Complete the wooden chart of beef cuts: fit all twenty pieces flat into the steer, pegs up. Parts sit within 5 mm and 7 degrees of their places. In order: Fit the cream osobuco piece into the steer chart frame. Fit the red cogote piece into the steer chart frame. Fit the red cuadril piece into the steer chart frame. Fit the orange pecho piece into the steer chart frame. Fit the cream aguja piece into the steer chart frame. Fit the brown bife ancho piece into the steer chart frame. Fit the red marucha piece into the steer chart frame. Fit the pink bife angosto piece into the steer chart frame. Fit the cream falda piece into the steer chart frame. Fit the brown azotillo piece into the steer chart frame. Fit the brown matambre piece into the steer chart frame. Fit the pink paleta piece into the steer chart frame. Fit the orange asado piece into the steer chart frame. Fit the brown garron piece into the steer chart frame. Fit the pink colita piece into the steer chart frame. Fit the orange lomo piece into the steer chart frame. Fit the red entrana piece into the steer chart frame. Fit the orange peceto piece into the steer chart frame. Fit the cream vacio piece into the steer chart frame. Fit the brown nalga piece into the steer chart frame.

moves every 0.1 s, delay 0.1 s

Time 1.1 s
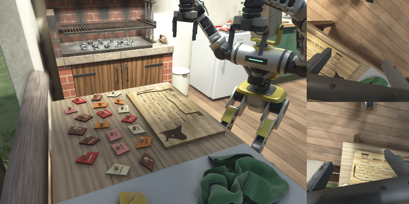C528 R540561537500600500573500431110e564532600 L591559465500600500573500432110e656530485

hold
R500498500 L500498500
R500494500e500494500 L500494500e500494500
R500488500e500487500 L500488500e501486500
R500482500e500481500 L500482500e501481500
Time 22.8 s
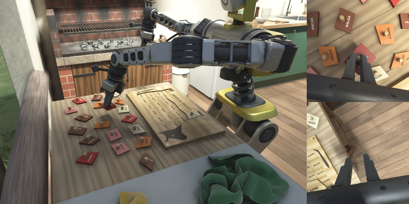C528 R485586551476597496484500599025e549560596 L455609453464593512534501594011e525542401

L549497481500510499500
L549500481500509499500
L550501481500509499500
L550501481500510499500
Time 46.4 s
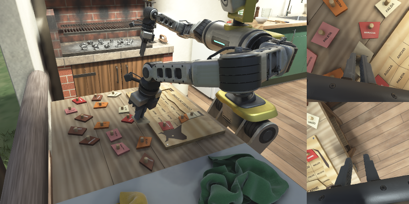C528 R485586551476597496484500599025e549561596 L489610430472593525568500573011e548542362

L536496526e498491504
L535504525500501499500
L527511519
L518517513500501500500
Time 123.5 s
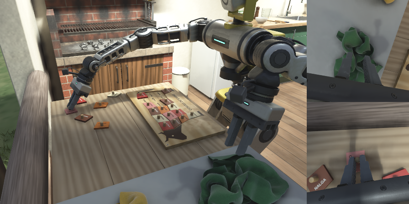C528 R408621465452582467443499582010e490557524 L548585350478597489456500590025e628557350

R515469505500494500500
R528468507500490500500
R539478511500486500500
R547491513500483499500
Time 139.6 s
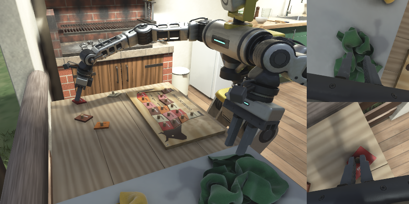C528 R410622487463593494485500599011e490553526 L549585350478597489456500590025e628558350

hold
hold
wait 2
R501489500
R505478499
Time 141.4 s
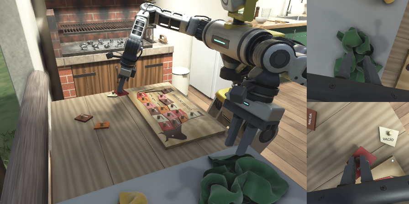C528 R465608481468595503497496600011e495532546 L549585350478597489456500590025e628558350

R553500493501504498500e498495489
R553501493501504498500e497495485
R553502493501503498500e497494479
R552503494502503498500
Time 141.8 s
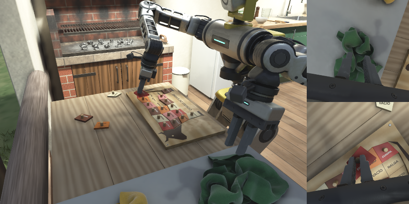C528 R489608478470595506502495600011e494529541 L548585350478597489456500590025e628557350

R544509495501503498500
R532516497500502498500
R517519498
R506517499
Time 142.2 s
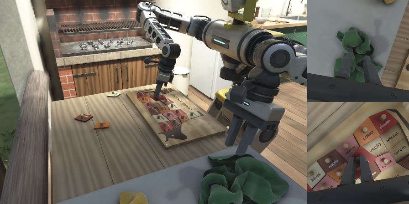C528 R506613476473596508506493600011e492530531 L549585350478597489456500590025e628558350

R501510500
R500504500
hold
hold
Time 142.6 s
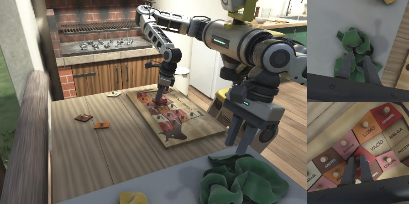C528 R506616476473596508506493600011e491533529 L548585350478597489456500590025e628558350

hold
R500501500501501500500
R500503500
R500504499
R499504499
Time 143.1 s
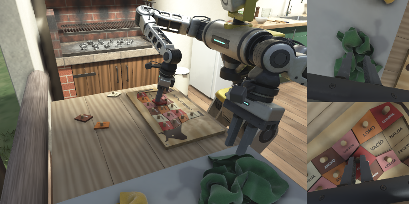C528 R506617476473596509507492599011e491533528 L549585350478597489456500590025e628558350

R498503499
R498502499
R499502499
R499502499499500501500
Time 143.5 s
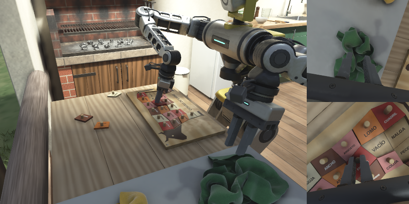C528 R506619475473596509507492599011e491534528 L549585350478597489456500590025e628558350

R500502500497500504500
R501502500495500507500
R501503500495500507500
R502502500497500505500
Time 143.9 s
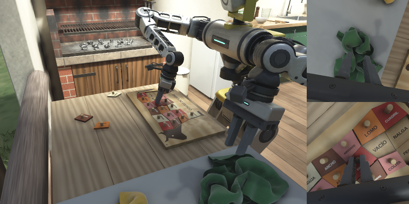C528 R506620475466594504507498600011e491535528 L549585350478597489456500590025e628558350

R501501500498500503500
hold
hold
hold
hold
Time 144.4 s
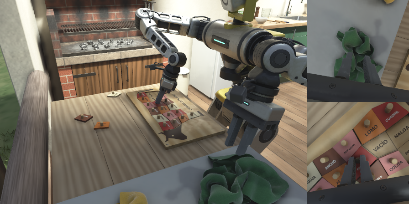C528 R506620475463593502507501600011e491536527 L549585350478597489456500590025e628558350

hold
R500501501
hold
hold
R500501501501500500514
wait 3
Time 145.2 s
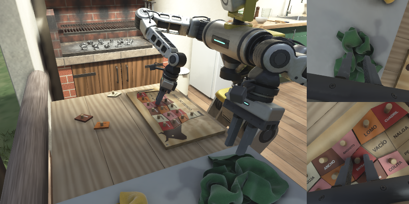C528 R506620476463593503507500600025e491536527 L548585350478597489456500590025e628558350

R500498499e500497500
R498490498e501490503
R494482495500499499500e503485506
R483479487500496498500e504484507
R472480478500494498500e503487505
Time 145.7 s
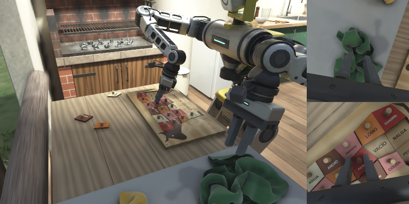C528 R505616474463593502506500600025e491533528 L549585350478597489456500590025e628558350

R464488472500493498500e501494499
R461496469500492497500e499502494
R460500468500492497500e498506488
R459500468500492498500e498507484
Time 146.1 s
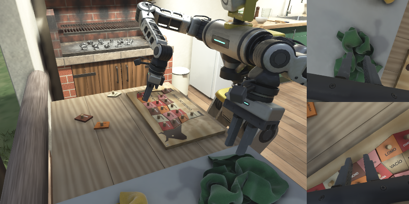C528 R490611463467594499496500600025e492530528 L549585350478597489456500590025e628558350

R459500468500491498500e498509482
R459500468500491497500e498512479
R460500468500491497500e499512475
R461500469500492498500
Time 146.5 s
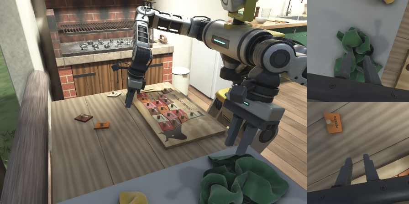C528 R472610449472596496484500599025e491534520 L549585350478597489456500590025e628558350

R465501472500493499500
R471501477501494499500
R478501483501495499500
R485502488500496499500
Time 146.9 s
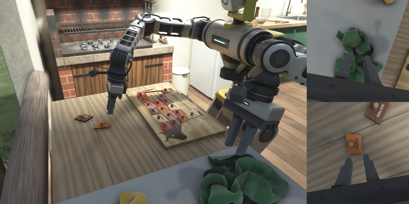C528 R457611437475597493473500596025e492540507 L548585350478597489456500590025e628557350

R493502494
R498501498
hold
hold
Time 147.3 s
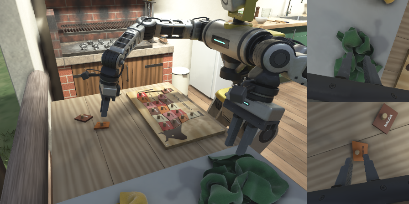C528 R453611434476597493470500595025e493542503 L549585350478597489456500590025e628557350

hold
hold
R500499499
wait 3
R498508500
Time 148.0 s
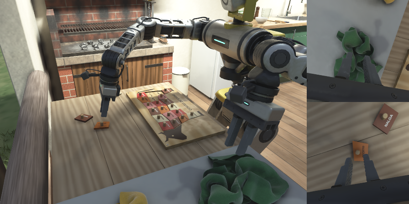C528 R453611434476597493470500595025e493542503 L549585350478597489456500590025e628557350

R496516499
R495521498
R495520498
R496517498
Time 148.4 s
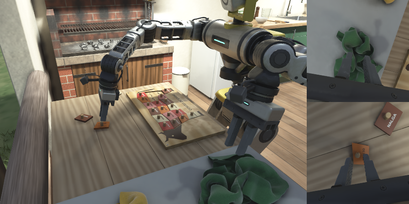C528 R451617433477597493470500595025e493546501 L548585350478597489456500590025e628557350

R497511499
R499506500
hold
R500500500
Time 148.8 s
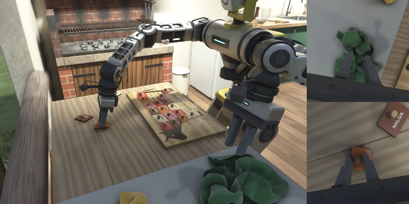C528 R450622433476597493470500595025e493549499 L548585350478597489456500590025e628557350

R499500500500500500483
hold
R501500500
hold
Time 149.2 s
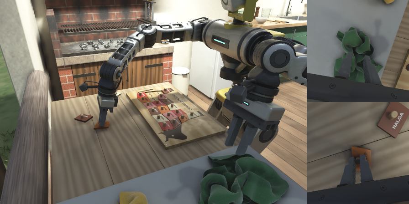C528 R450622433476597493470500595011e493550499 L549585350478597489456500590025e628557350

hold
R499500500500500500497
R499500500500500500497
hold
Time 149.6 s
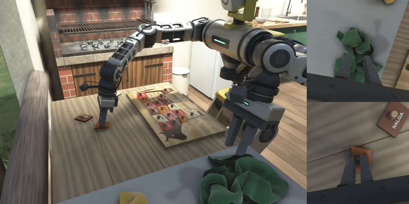C528 R450622433476597493470500595011e493550499 L549585350478597489456500590025e628557350

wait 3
R501490501500501500500
R504479504500502500500
R509471512500506500500
R516470521500511500500
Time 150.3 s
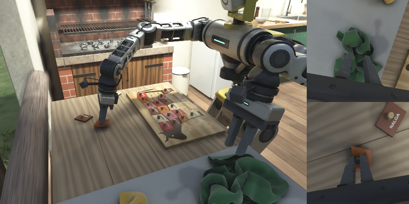C528 R451618433476597493471500596011e493547501 L548585350478597489456500590025e628557350

R521477529500514500500
R525489534500517500500
R527497536500518499500
R528500535500518499500
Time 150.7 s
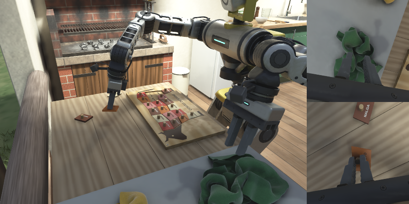C528 R460608445474597497491500600011e491537514 L549585350478597489456500590025e628557350

R528501535501518499500e502486525
R527501536501518500500
R527500536500518500500
R527500536500518499500
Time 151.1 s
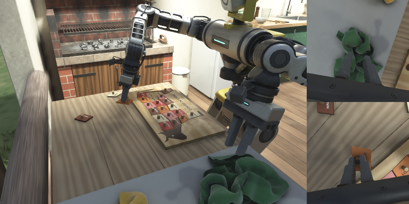C528 R472608460475597504517500598011e492531526 L549585350478597489456500590025e628558350

R527501536501518499500
R527501535501518500500
R528501535500518500500
R527500535500518499500
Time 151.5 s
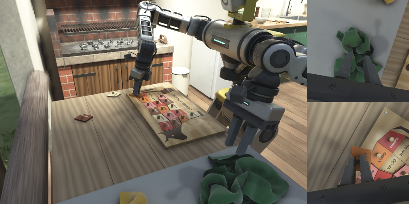C528 R484608476477597511543500590011e493529537 L548585350478597489456500590025e628558350

R527500536500518499500
R527500535500518500500e509497524
R527501535501518500500e510497524
R526503533501517499500
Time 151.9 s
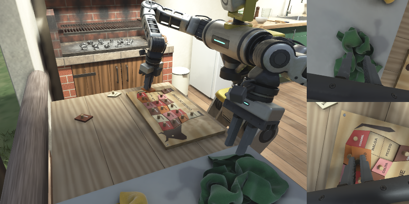C528 R496608491481597515566501575011e497528549 L548585350478597489456500590025e628557350

R522510528500515499500
R517516522500511500500
R509519512500506500500e499516506
R502517503e497518502
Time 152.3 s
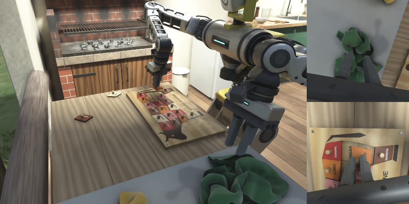C528 R505612504485597520581501559011e500531558 L549585350478597489456500590025e628558350

R500510500e498513500
hold
hold
hold
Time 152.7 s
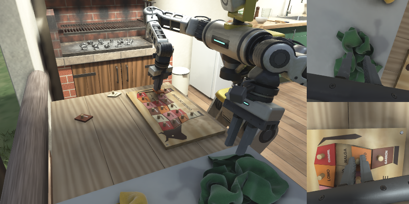C528 R506617504485597520582501558011e499536559 L548585350478597489456500590025e628558350

hold
R500502500
R500503499
R500505499
R500505500e499508501
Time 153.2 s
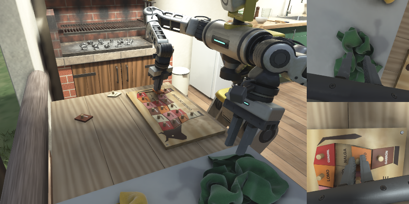C528 R506617504485597520582501558011e499537558 L549585350478597489456500590025e628558350

R501505501e500512503
R502504502e501511503
R503503501500501500500
R503502501
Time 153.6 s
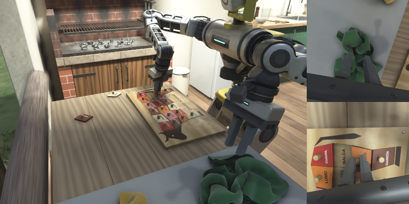C528 R507619505485597520582500558011e499541559 L549585350478597489456500590025e628558350

hold
hold
hold
R500501501500500500514
hold
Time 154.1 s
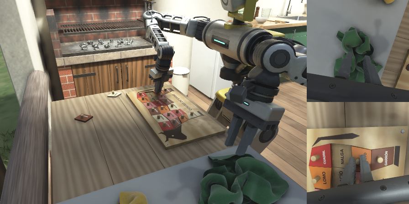C528 R507620505485597520582501557011e499541559 L548585350478597489456500590025e628558350

hold
hold
R499494500
R496485500500499500500
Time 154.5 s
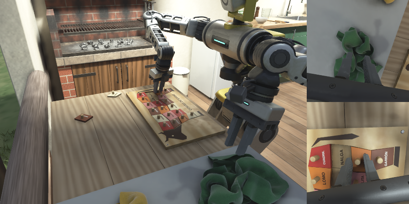C528 R507620505485597520582501557025e499541560 L548585350478597489456500590025e628558350

R486479500500496499500
R472478499499492499500
R459483499498489498500
R452492500497487498500
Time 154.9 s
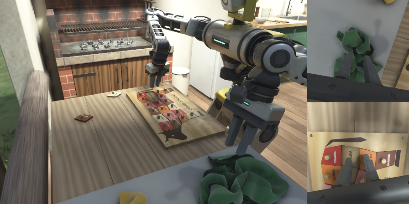C528 R501612505485597518579500562025e502538563 L549585350478597489456500590025e628558350

R449499500497486498500e504499506
R448501500498486497500e499498498
R448500499498486497500
R449500499498486498500
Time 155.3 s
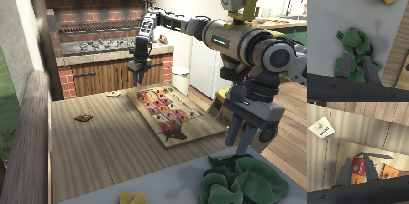C528 R479610505486598512565500576025e504537566 L549585350478597489456500590025e628558350

R453500500499487498500
R459500500499488498500
R467501499499490499500
R477502500499493499500
